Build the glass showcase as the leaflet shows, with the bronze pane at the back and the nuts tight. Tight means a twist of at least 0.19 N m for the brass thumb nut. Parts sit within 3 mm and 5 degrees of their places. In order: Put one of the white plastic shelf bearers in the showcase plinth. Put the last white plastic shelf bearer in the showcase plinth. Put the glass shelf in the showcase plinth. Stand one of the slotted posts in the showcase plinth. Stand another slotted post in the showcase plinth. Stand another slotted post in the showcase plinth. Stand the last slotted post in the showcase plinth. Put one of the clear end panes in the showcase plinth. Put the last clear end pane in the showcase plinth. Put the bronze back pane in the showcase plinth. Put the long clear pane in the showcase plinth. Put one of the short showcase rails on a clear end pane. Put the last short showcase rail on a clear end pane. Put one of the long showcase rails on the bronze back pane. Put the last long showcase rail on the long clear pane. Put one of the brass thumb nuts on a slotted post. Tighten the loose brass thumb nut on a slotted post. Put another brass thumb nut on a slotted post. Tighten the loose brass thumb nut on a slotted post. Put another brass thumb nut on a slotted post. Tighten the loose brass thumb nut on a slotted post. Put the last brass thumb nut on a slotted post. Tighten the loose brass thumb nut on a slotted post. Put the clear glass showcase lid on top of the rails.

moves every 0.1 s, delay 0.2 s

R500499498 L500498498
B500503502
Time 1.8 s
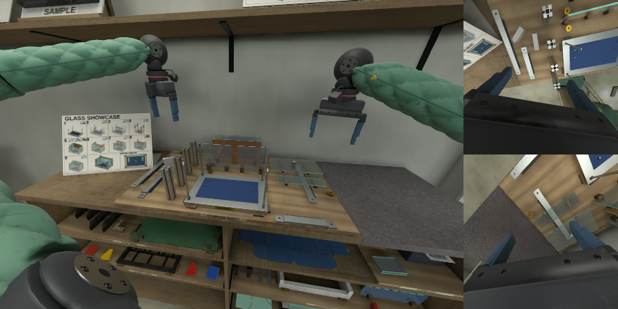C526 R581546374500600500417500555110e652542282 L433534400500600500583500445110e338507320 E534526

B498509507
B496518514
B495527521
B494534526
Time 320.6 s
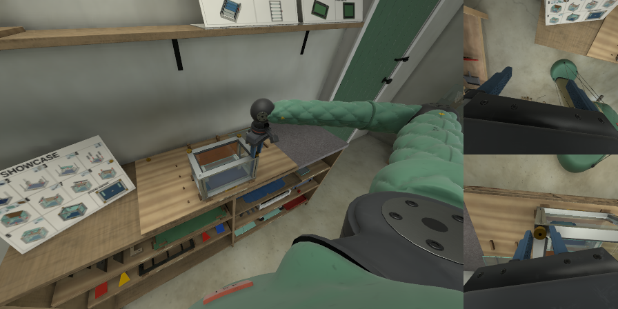C543 R525622380500600500437500423034e648562352 L313526259500600500589500545110e336501137 E473543

hold
R501499500
hold
hold
hold
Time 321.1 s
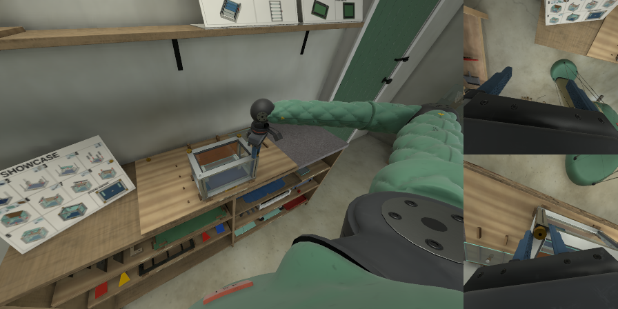C543 R525622380500600500451500413034e648562352 L313526259500600500589500545110e336501137 E473543

R502499500
hold
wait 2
R501499499500523500466
R501499499500546500500
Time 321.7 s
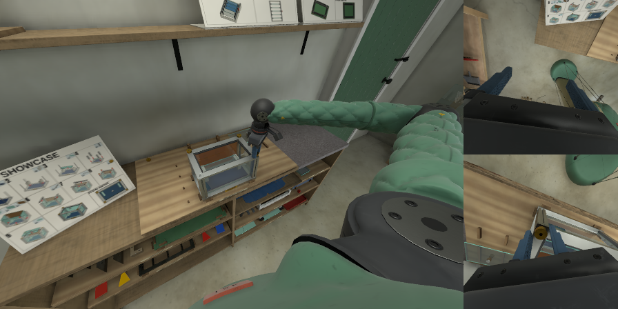C543 R525622380500600500451500413034e648562352 L313526259500600500589500545110e336501137 E473543

R501499499500554500500e498498503
R501499499500555500500
R501499499500555501500
R501499499500554501500
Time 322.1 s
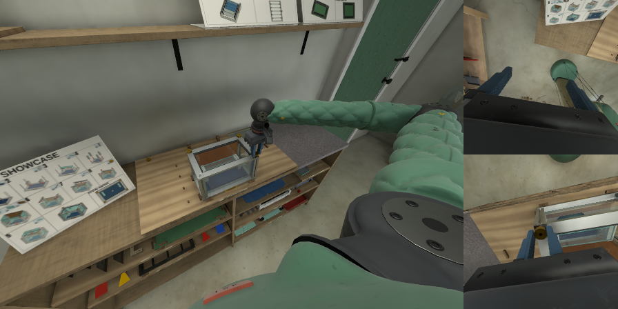C543 R525622380500600500408500461024e648562352 L313526259500600500589500545110e336501137 E473543

R501499499500555500500
R501499499500555500500
R501499499500555500500
R501499499500555500500e497501503
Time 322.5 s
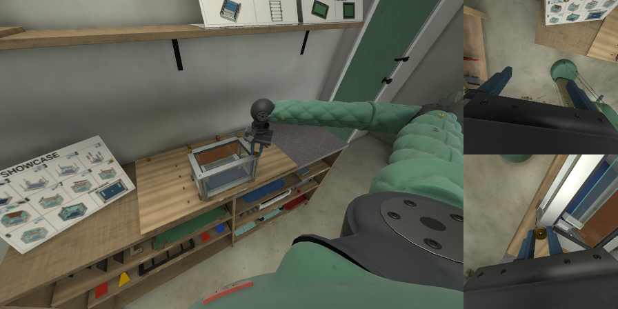C543 R525622380500600500409500542024e648562352 L313526259500600500589500545110e336501137 E473543

R501499499500555501500
R501499499500554501500
R501499499500556500500
R501499500500555500500e498501503
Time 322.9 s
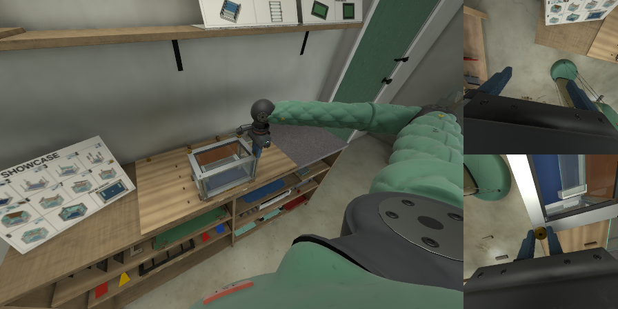C543 R525622380500600500469500595024e648563352 L313527259500600500589500545110e336501137 E473543

R500499500500554500500
R501499500500554500500
R501499500500554501500
R501499500500556501500e497500502
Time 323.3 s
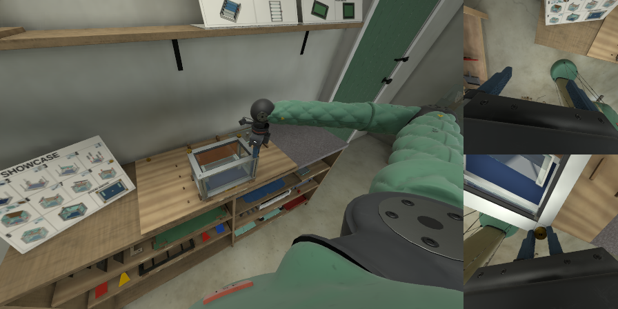C543 R525622380500600500549500587024e648563352 L313526259500600500589500545110e336501138 E473543

R501499500500555500500
R501499500500554500500
R501499500500554500500
R501499500500554500500
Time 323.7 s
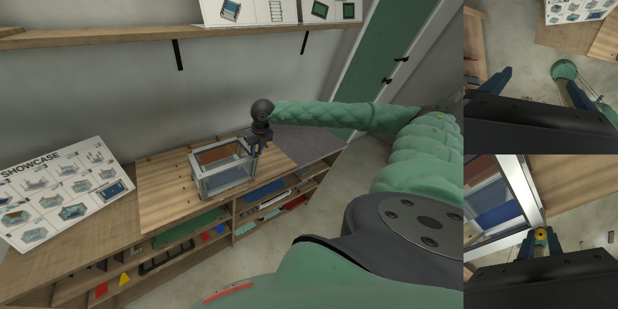C543 R525622380500600500598500521024e648563352 L313526259500600500589500545110e336501138 E473543

R501499500500555500500e497500503
R501499500500556500500
R501499500501555500500
R501499500501552500500
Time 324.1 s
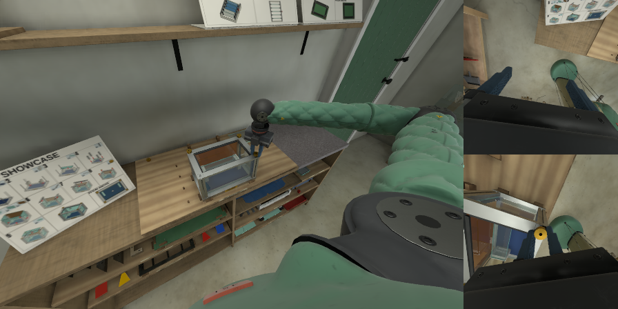C543 R525622380500600500581500442024e648564352 L313526259500600500589500545110e336501138 E473543

R501499500500540501500
R502499500500525501515
R502499500500492500510
R502499500501462500500e498499502
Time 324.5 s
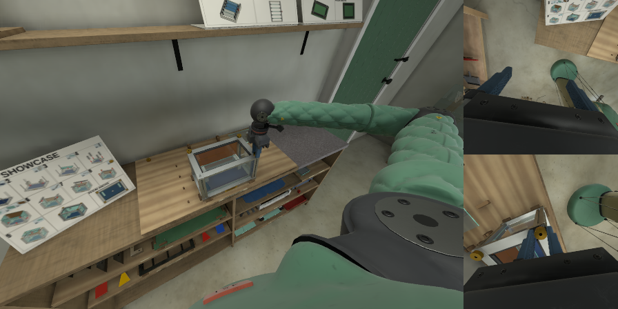C543 R525622380500600500526500403024e648565352 L313526259500600500589500545110e336501137 E473543

R501499500501450500500
R501499499500447500500
R501500499500447500500
R502500499500447500500e499498502
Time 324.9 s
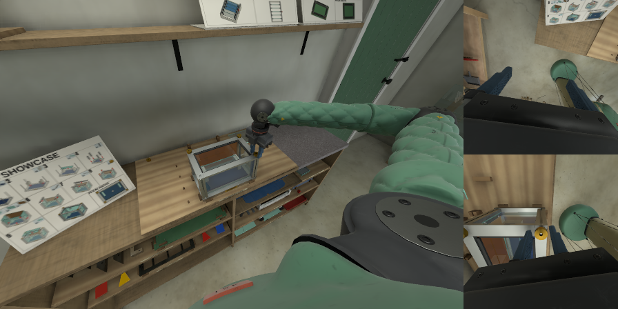C543 R525622380500600501572500430034e648564352 L313527259500600500589500545110e336501137 E473543

R501499499500447500500
R501498500500447500500
R501499499500447500500
R501499499500448500500
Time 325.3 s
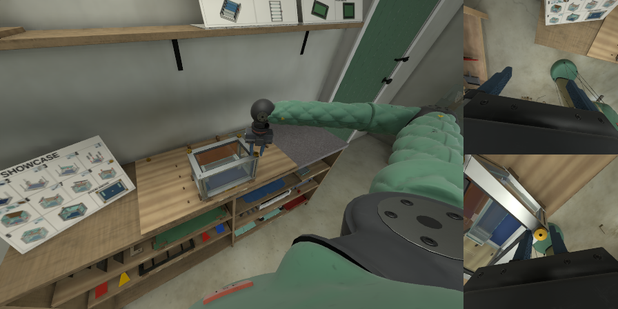C543 R525622380500600500600500504034e648564352 L313526259500600500589500545110e336501137 E473543

R501499499500448500500
R501499499500447500500e498498503
R501499500500447500500
R501499500500448500500
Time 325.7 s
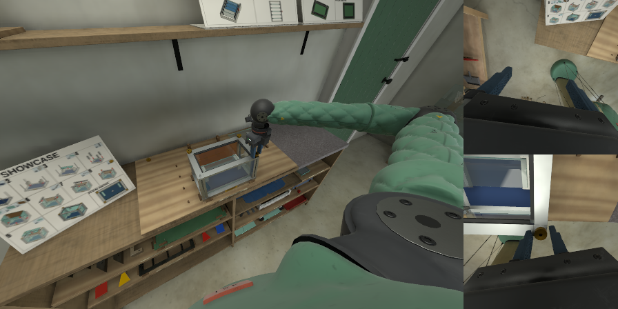C543 R525622380500600500567500575034e648564352 L313526259500600500589500545110e336501137 E473543

R501499499500448501500
R501499499500447501500
R501499499501448500500
R501499499501447500500e497498503
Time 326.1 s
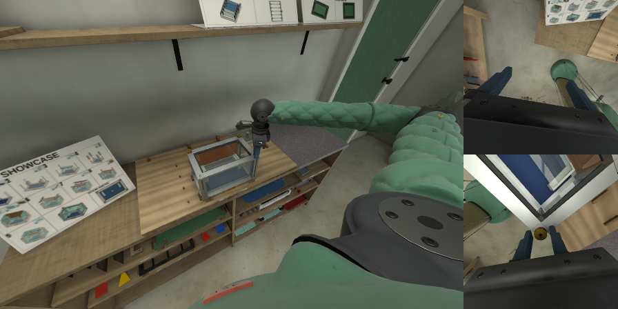C543 R525622380500600500494500600034e648563352 L313526259500600500589500545110e336501137 E473543

R501499500500447500500
R501498500500447500500
R501499499500447500500
R501499499500447500500
